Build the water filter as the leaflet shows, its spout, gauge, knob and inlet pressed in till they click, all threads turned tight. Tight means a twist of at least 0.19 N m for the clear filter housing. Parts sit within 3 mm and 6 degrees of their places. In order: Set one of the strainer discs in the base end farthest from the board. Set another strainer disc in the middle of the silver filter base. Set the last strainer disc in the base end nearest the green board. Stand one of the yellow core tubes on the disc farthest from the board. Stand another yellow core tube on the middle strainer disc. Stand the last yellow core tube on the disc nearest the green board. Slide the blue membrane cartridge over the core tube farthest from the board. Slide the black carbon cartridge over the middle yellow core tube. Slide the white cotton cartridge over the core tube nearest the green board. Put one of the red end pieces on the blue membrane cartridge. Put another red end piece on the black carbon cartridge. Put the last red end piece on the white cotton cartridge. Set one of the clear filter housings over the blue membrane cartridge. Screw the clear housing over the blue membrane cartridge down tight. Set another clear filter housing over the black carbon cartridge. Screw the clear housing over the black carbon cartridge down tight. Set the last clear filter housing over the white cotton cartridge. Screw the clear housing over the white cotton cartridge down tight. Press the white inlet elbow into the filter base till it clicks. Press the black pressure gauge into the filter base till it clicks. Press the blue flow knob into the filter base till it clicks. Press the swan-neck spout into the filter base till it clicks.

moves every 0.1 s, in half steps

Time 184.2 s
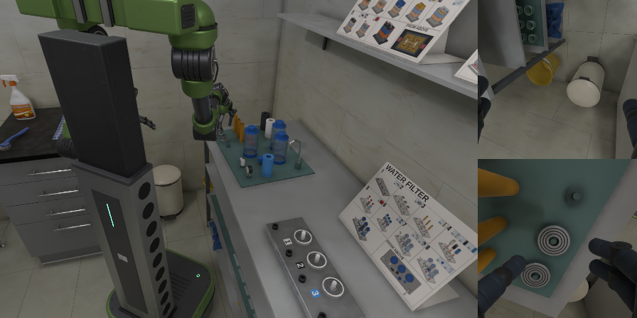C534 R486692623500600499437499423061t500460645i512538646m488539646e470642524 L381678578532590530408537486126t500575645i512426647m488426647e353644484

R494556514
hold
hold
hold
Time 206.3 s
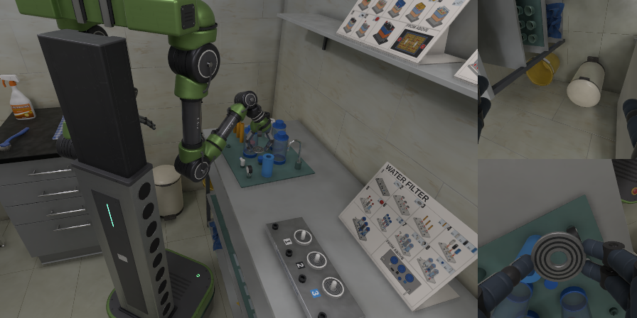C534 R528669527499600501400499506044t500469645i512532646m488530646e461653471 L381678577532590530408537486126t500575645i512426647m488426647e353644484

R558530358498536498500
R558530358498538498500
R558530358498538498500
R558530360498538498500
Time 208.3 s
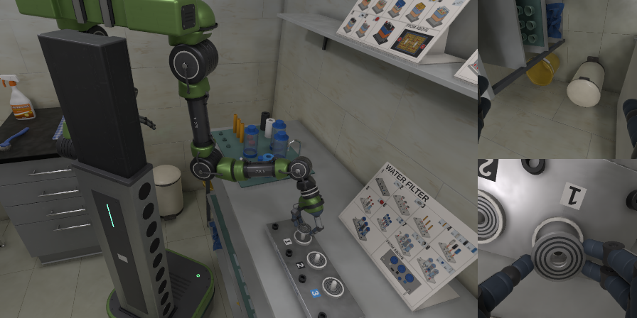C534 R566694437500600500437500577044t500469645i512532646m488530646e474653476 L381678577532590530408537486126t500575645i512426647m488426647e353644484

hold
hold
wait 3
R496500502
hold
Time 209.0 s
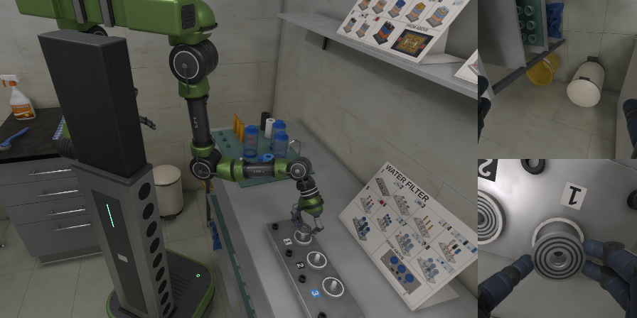C534 R566694437500600500437500578044t500469645i512532646m488530646e474653476 L381678577532590530408537486126t500575645i512426647m488426647e353644484

hold
R498498500
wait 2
R502502500502500504500
R504508500
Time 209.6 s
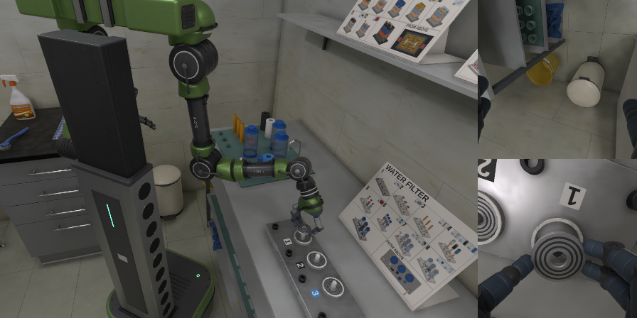C534 R566694437499600500437499578044t500469645i512532646m488530646e474653476 L381678577532590530408537486126t500575645i512426647m488426647e353644484

R504518500502500504500
R502524500
R500528500
R498530502
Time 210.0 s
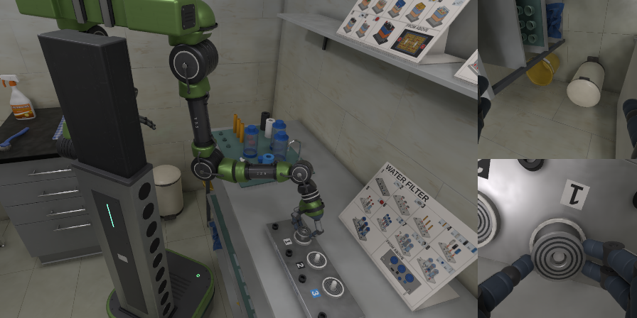C534 R567698437498600501437498578044t500469645i512532646m488530646e475653476 L381678577532590530408537486126t500575645i512426647m488426647e353644484

R498526502
R498520500
R500512500500500500500
hold
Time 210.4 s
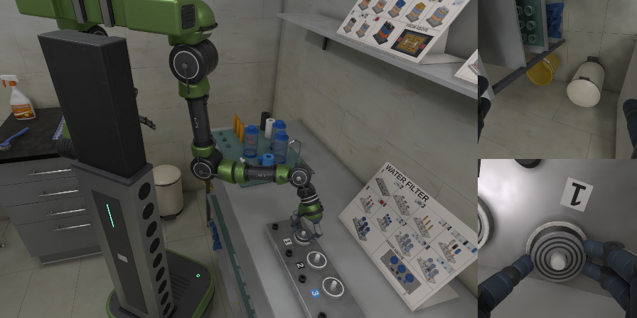C534 R567702437498600501437498578044t500469645i512532646m488530646e475653476 L381678577532590530408537486126t500575645i512426647m488426647e353644484

hold
R498500500
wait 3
Rt500508499i500492499m500496500
Rt500503500i500497500m500498500
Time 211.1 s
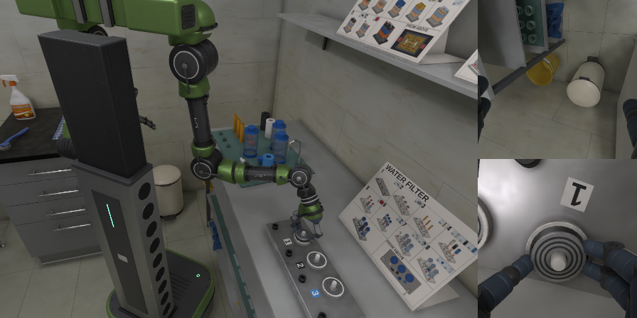C534 R567702437498600501437498578045t500469645i512532646m488530646e475653476 L381678577532590530408537486126t500575645i512426647m488426647e353644484

Rt500499500i500501500m500501500
R498492500t500498500i500502500m500502500
R498464504t500497500i500503500m500503500
R494436514500496500500t500496500i500504500m500504500
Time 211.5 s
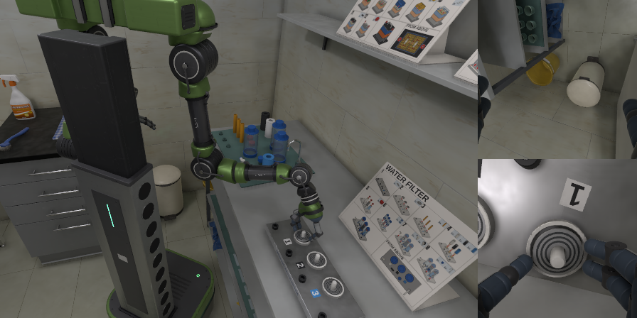C534 R566699438498600501437498578050t500467645i512535647m488532646e475653476 L381678577532590530408537486126t500575645i512426647m488426647e353644484

R486424546500488500500t500493500i500505500m500506500
R472432584500480500500m500506500
R464446616500474500500
R458456632500470500500
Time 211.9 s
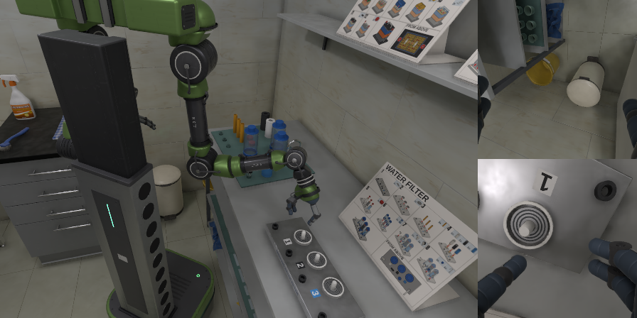C534 R564690448498600500431498572060t500461645i512539647m488538646e470653478 L381678577532590530408537486126t500575645i512426647m488426647e353644484

R456462638500468500500
R456464638502466500500
R456466638502466500500
R456468640502466500500
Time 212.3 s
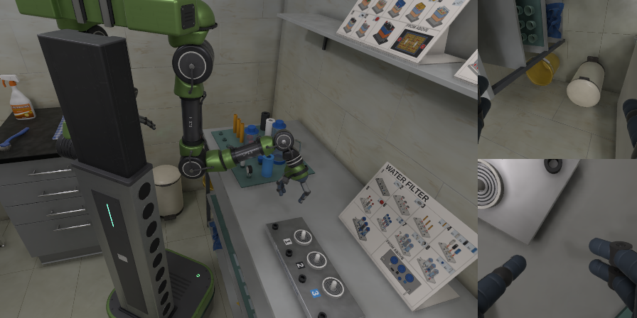C534 R556683472498600499418499557061t500460645i512539647m488539646e462653478 L381678577532590530408537486126t500575645i512426647m488426647e353644484

R456468640502468500500
R454466640502468500500
R454466640502468502500
R456466642502466502500
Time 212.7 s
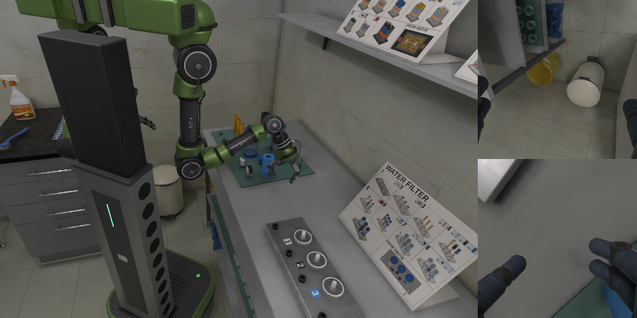C534 R550679491499600499410499544061t500460645i512539647m488539646e458653476 L381678577532590530408537486126t500575645i512426647m488426647e353644484

R456466640502466500500
R456468642502466500500
R456468640502468500500
R456466642502468500500
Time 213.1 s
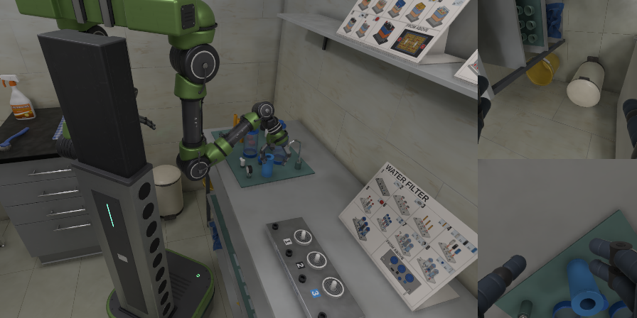C534 R543673516499600499403500524061t500460645i512539647m488539646e462653475 L381678577532590530408537486126t500575645i512426647m488426647e353644484

R458466642502468502500
R456466642502466502500
R456466642502466502500
R456466640502466500500
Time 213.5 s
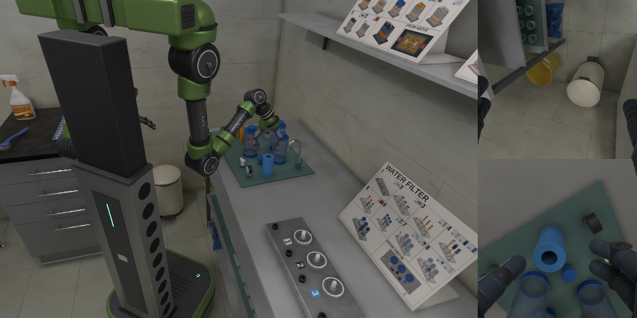C534 R536668538499600498400499506061t500460645i512539647m488539646e469653481 L381678577532590530408537486126t500575645i512426647m488426647e353644484

R456466640502468500500
R456466640502468500500
R456466642502468500500
R456468642502466502500
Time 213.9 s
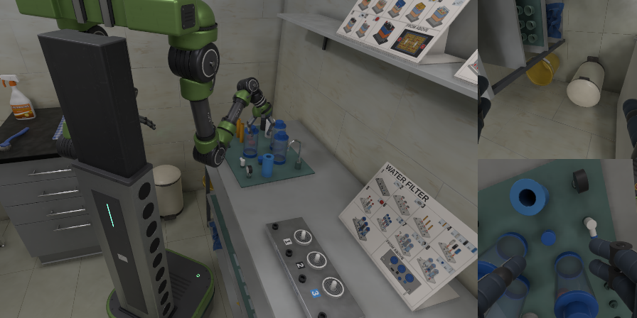C534 R530663557500600498400500491061t500460645i512539647m488539646e476652493 L381678577532590530408537486126t500575645i512426647m488426647e353644484

R454476642502466502500
R454486640502466500500
R454494640502466500500
R454498640502466500500
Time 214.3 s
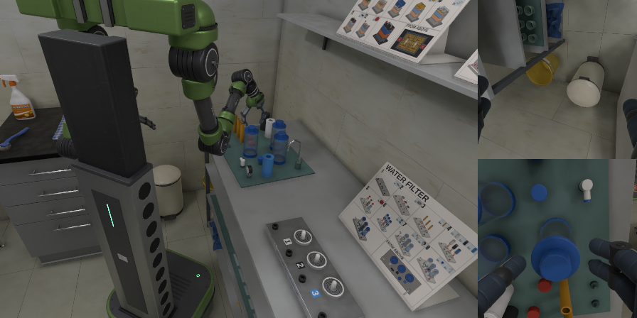C534 R523661583500600498404499471061t500460645i512539647m488539646e479648507 L381678578532590530408537486126t500575645i512426647m488426647e353644484

R456502642504466500500
R456506642504466500500
R456516638504468500500
R458528634502468500500
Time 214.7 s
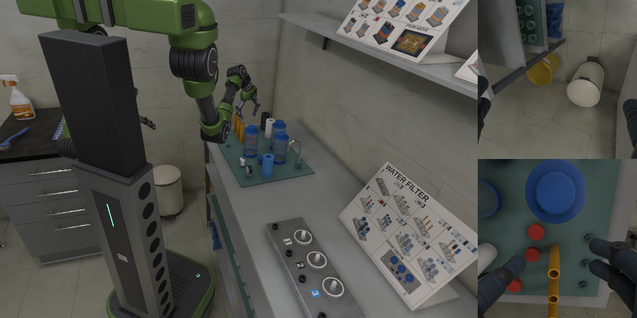C534 R516663605500600499411499454061t500460645i512539647m488539646e479643520 L381678578532590530408537486126t500575645i512426647m488426647e353644484

R462548616502472500500
R470564594502478500500
R480570562504486500500
R488564532504492500500
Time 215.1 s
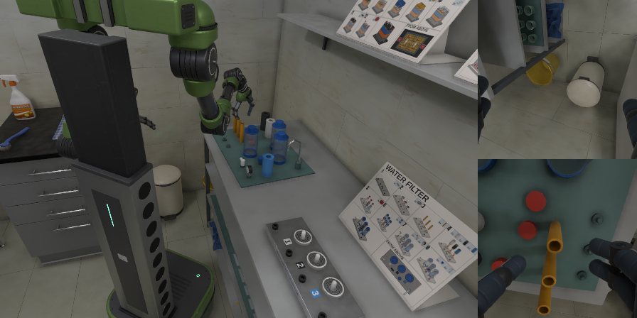C534 R511671619500600499417499444061t500460645i512539647m488539646e478638529 L381678578532590530408537486126t500575645i512426647m488426647e353644484

R496546512
hold
hold
hold
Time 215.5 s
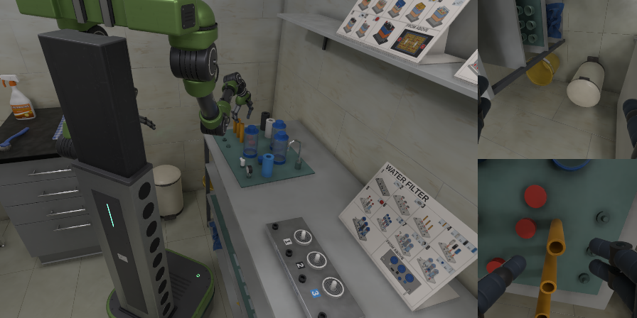C534 R511676621500600500418500443061t500460645i512539647m488539646e478638529 L381678577532590530408537486126t500575645i512426647m488426647e353644484

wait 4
R500498496
hold
R502498496
hold
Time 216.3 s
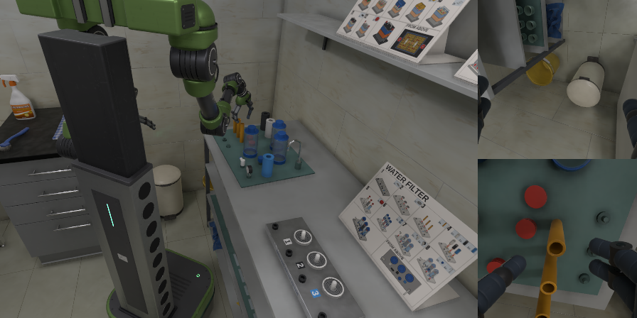C534 R511676621500600500418500443061t500460645i512539647m488539646e478638528 L381678578532590530408537486126t500575645i512426647m488426647e353644484

hold
hold
R500510498t500504500i500496500m500496500
R500522500t500512500i500488500m500488500
R500534500t500512500i500488500
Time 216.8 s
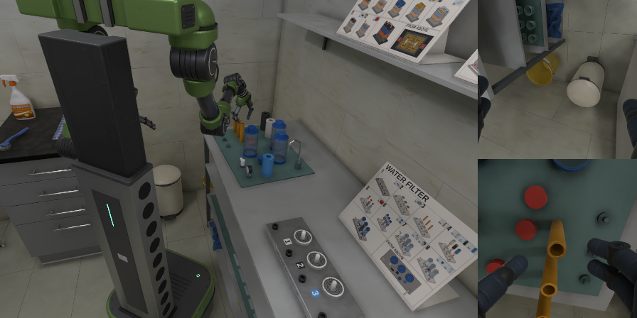C534 R511678621500600500418500443054t500464645i512535647m488535646e478639528 L381678578532590530408537486126t500575645i512426647m488426647e353644484

R500540500t500502500i500498500m500498500
R498542498t500506499i500495499m500495499
R498540498t500501500i500499500m500499500
R498534498t500507499i500494499m500495499
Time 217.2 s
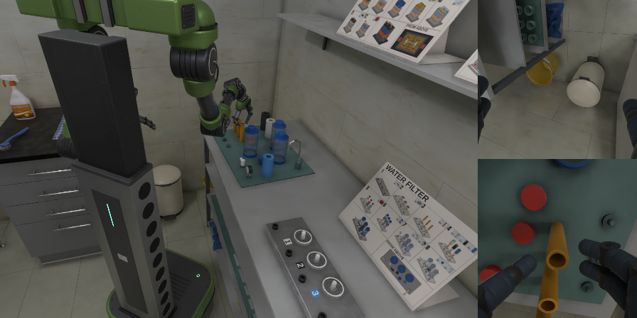C534 R511684621500600500418500443039t500472645i512528646m488528646e478639528 L381678578532590530408537486126t500575645i512426647m488426647e353644484

R500526498t500501501i500498501m500498501
Rt500503500i500498500m500498500
Rt500507498i500494499m500494499
Rt500499500i500500499m500500501
